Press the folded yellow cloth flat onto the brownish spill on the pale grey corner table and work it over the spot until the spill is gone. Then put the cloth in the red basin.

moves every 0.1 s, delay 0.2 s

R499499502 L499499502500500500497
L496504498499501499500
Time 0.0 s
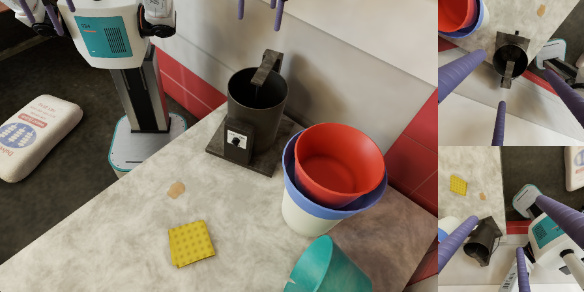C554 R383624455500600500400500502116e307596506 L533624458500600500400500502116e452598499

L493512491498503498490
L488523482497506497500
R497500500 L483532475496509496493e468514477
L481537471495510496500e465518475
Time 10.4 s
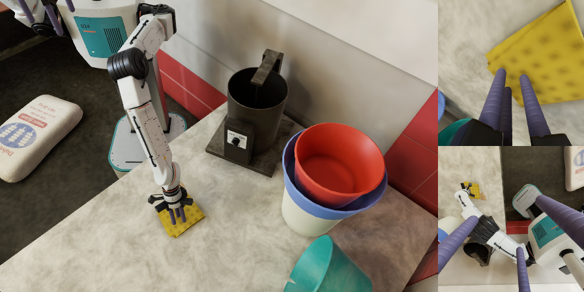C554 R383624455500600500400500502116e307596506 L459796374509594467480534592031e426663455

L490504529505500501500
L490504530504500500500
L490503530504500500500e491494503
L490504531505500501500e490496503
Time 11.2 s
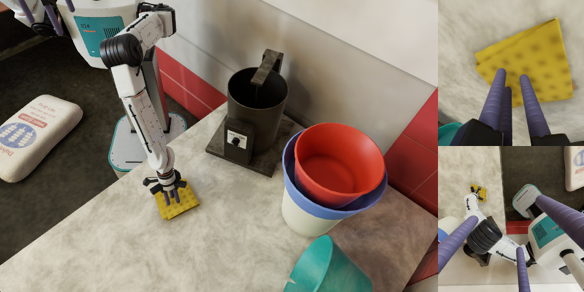C554 R383624455500600500400500502116e307596506 L451797395508597475479526594031e423651458

L499503508502500500500
hold
L500503504
L500503504501500500500
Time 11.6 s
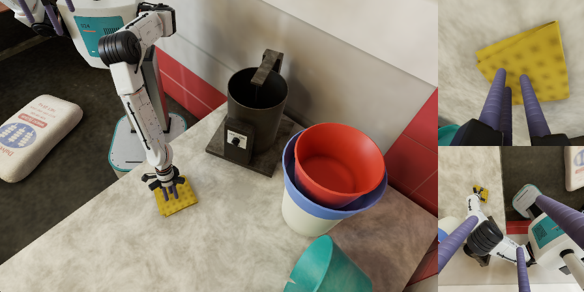C554 R383624455500600500400500502116e307596506 L449797400507597478480523595031e422650459

L502503505503499503500
L505503506506498506503
L510503508506496507500
L513502509506494508505
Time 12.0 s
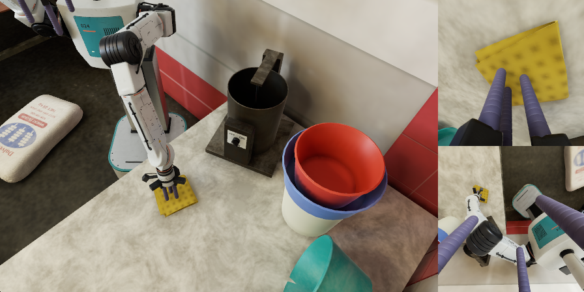C554 R383624455500600500400500502116e307596506 L449797401505598480478521595031e423650459

L516503512507491507500
L516503511506489505500
L513503509504490499500
L509504507502491494500
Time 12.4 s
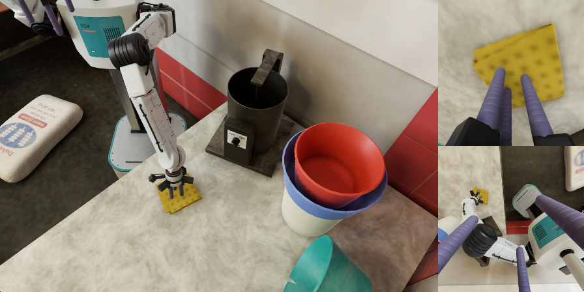C554 R383624455500600500400500502116e307596506 L454797404495599489468509594035e430651457

L501503505501492492500
L494503505501493492500e471509504
L487502506501494493500e475506505
L481502506500494495500e478504505
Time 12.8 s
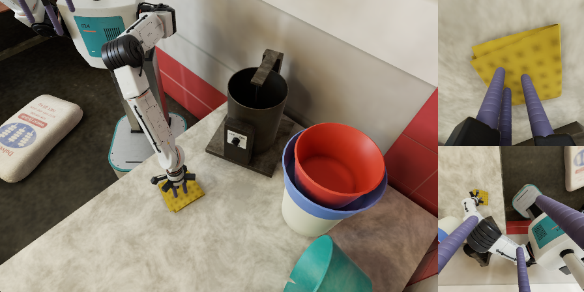C554 R383624455500600500400500502116e307596506 L457797406504600493455508589035e424653457

L477502506500494498500e483503504
R500500501 L475503507501494500500e489501503
L477503506500494502500e498499501
L478504506500494505500e508498498
